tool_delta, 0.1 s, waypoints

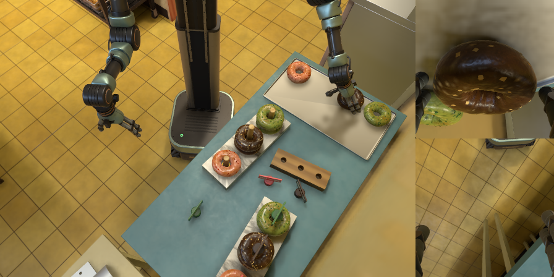R -367 1006 529, 0 100 0, 99 0 -10, 126, tips 0 -75 146, 12 74 147, -12 74 147. L 617 1155 760, 54 84 7, -13 -1 99, 126, tips 0 73 145, 12 -73 146, -12 -72 147. Base. Camera 1190, -3 90 44, 100 3 0

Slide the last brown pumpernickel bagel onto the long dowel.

R500500500500500500500 L500500500501500500484t500491500i500510500m500510500 B500501500
